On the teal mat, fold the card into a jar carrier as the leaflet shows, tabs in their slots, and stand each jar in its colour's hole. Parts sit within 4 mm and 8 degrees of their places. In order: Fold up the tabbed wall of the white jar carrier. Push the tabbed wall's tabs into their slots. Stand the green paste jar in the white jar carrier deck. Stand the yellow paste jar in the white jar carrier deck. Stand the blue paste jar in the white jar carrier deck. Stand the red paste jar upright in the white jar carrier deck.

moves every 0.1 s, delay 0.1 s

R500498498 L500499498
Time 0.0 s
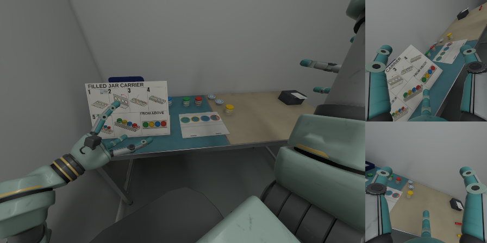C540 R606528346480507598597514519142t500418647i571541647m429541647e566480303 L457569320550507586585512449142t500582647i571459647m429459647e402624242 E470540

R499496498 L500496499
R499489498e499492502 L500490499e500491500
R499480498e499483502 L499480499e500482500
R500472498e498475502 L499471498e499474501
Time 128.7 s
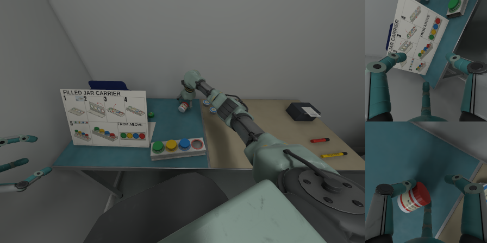C546 R504632419486594532599516496065t500468646i544525647m469523649e550583341 L395581289523557579576541449090t500553647i546473646m454473647e366550173 E476546

R501485479517479503500
R503493478519476503500
R503494479520475503500
R503495480521474503500
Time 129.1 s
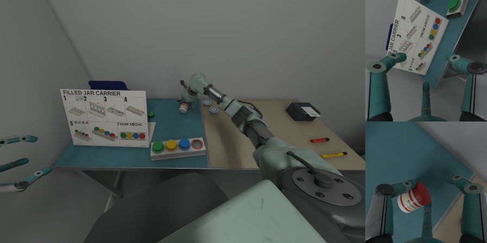C546 R504627413474585545596516524065t500468646i544525647m469523649e566590337 L395581289522557579575541449090t500553647i546473646m454473647e366550173 E476546

R502495480521474503500
R503494479521474504500
R503494480521475504500
R503494480521475503500
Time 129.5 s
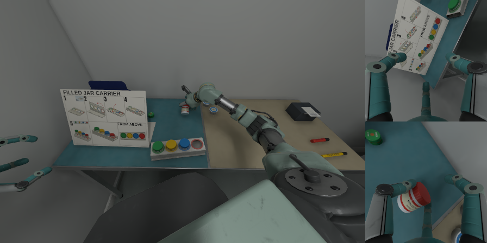C546 R504626407458573554585510552065t500468646i544525647m469523649e581596329 L395581289522557579576541449090t500553647i546473646m454473647e366550174 E476546

R503495481521474503500
R503495481521474503500
R503496481521474503500
R502495481520475503500
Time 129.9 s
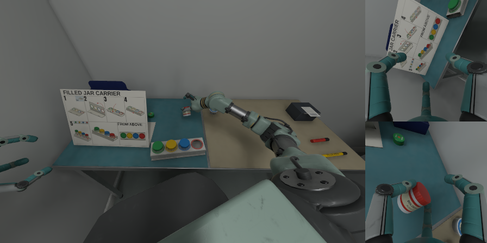C546 R504624400436555553561494579065t500468646i544525647m469523649e593598322 L395581289522557579576541449090t500553647i546473646m454473647e365550174 E476546

R502495482520476503500
R502495484519477503500e510503490
R503496485519477503500e502515488
R502495485519478503500e495522488
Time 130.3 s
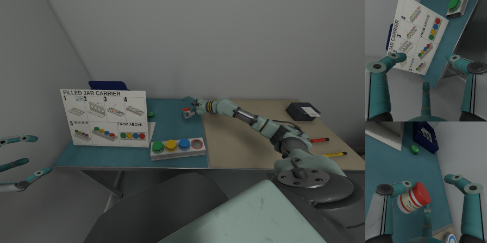C546 R505622394420541544537476590065t500468646i544525647m469523649e600597317 L395581289522557579575541449090t500553647i546473646m454473647e365550174 E476546

R501494485518479503500e491523489
R501494486517481503500
R501495488514483502500
R501497491510488501500
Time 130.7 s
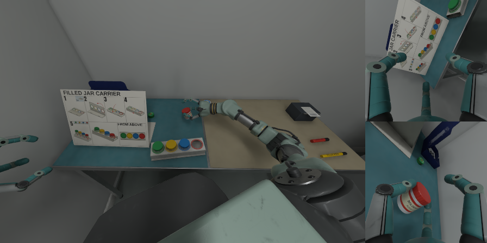C546 R505621388409530530516458589065t500468646i544525647m469523649e599604313 L395581289522557579575541449090t500553647i546473646m454473647e365551174 E476546

hold
hold
hold
R500499499500500501500
R501504499499500503500
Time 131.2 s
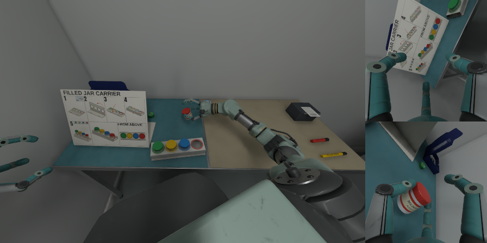C546 R505621387407528524509452587065t500468646i544525647m469523649e597606312 L395581289522557579575541449090t500553647i546473646m454473647e365550174 E476546

R502511499498500505500
R502516499498500507500
R502517500498500508500
R502516500498501508500
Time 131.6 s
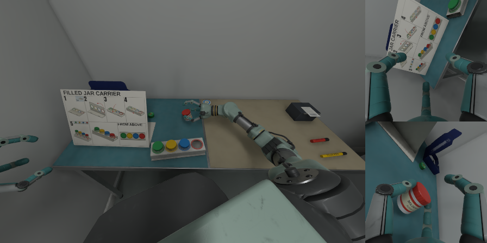C546 R505623387406524524511454588065t500468646i544525647m469523649e595610311 L395581289522557579575541449090t500553647i546473646m454473647e365550174 E476546

R502513499498501507500
R502510499
R502507499
R502504499
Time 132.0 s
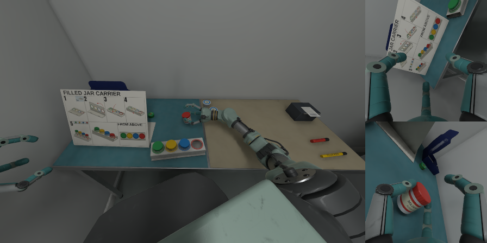C546 R506629387404516524515457589065t500468646i544525647m469523649e591616308 L395581289522557579576541449090t500553647i546473646m454473647e365551174 E476546

R504503498
R505501498
R506501498
R507501498
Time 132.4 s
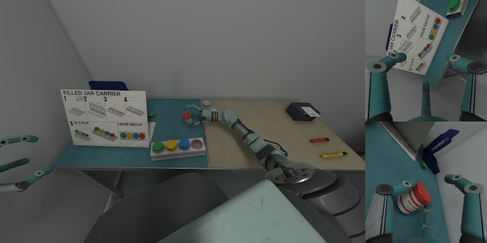C546 R507631387404516524516458589065t500468646i544525647m469523649e591616308 L395581289522557579575541449090t500553647i546473646m454473647e365550174 E476546

R506501498
R504500498499499497500
R501499499499499494500
R499498499498499489500
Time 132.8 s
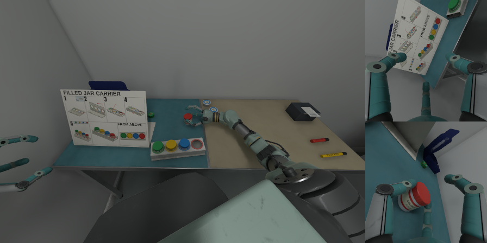C546 R508632386404516524516458589065t500469645i544525647m469523649e592616307 L395581289522557579575541449090t500553647i546473646m454473647e365551174 E476546

R498498499497499486500
R498497500497499483500
R498497500496498482500
R498497500496498482500
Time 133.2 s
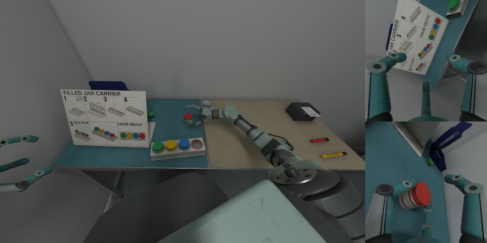C546 R508632386408531522508459591064t500469645i544525647m469524649e595609311 L395581289522557579576541449090t500553647i546473646m454473647e365551174 E476546

R498497500497498483500
R498497500498499485500
R499498500498499489500
R500498500499500493500
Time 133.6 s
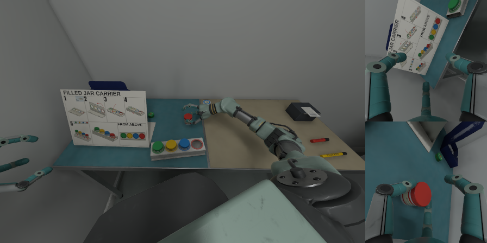C546 R507632386416551518497462592064t500469645i544525647m469524649e597600318 L395581289522557579576541449090t500553647i546473646m454473647e365551174 E476546

R501498499499500497500
hold
hold
hold
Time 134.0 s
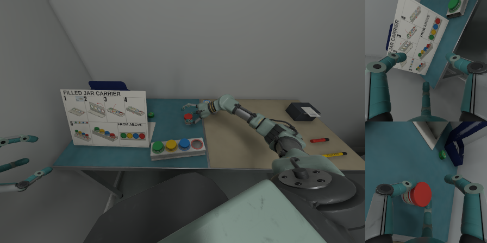C546 R507632387419556518495463593064t500469645i544525647m469524649e597598319 L395581289522557579575541449090t500553647i546473646m454473647e365551174 E476546

hold
R500490498500499500500
R501479497500498501500
R502467495501497501500
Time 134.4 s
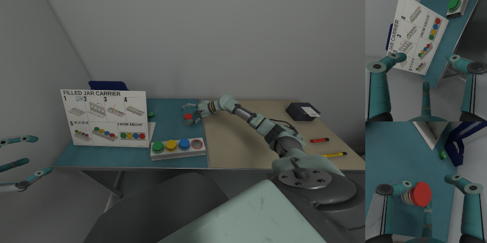C546 R507631386419556517495463593064t500469645i544525647m469524649e597598319 L395581289522557579575541449090t500553647i546473646m454473647e365550174 E476546

R502461492501496501500
R504460485501495501500
R506465475500494501500
R509475464500494501500
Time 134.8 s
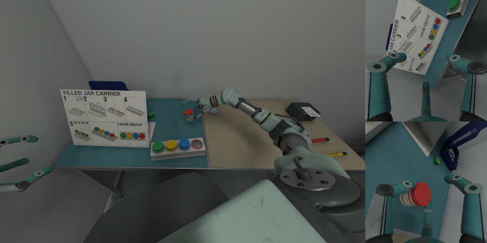C546 R507621385418555515492462592065t500469645i544525647m469524649e600592320 L395581289522557579575541449090t500553647i546473646m454473647e365550174 E476546

R511486455500494501500
R512494450501494502500
R512498448501494502500
R512501448500495501500
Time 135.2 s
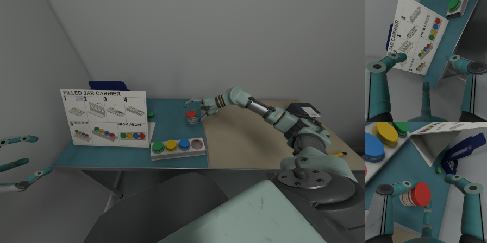C546 R511613370416554509485462591065t500469645i544525647m469523649e610587314 L395581289522557579575541449090t500553647i546473646m454473647e365550174 E476546

R512501449500495501500
R511501451500495501500
R511501454500495501500
R509501462500495501500
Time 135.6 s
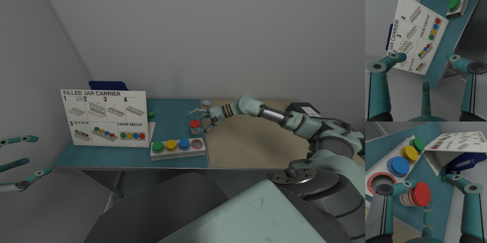C546 R515614352415553504480461590065t500469645i544525647m469523649e620579305 L395581289522557579575541449090t500553647i546473646m454473647e365551174 E476546

R507500471
R504499483
R502499491
R501499497500499500500
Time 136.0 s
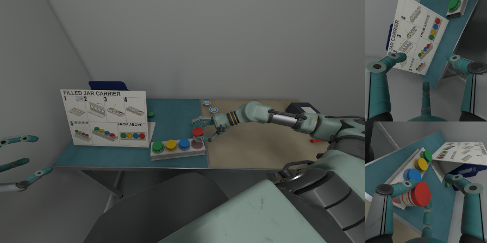C546 R518614341415552501477461589065t500469645i544525647m469523649e625572301 L395581289522557579575541449090t500553647i546473646m454473647e365551174 E476546

hold
hold
R501504497504500503500
R501509494507499506500
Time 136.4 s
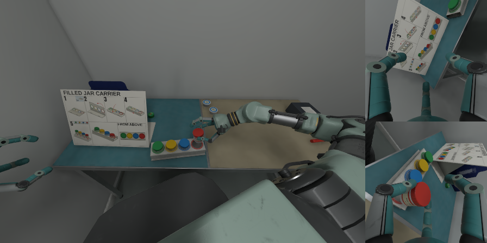C546 R518614340415552500476461589065t500469645i544525647m469523649e625572301 L395581289522557579575541449090t500553647i546473646m454473647e365551174 E476546

R502513492510499508500
R502514492510499508500
R502514492510500507500e503512489
R502512493509500506500e503513489
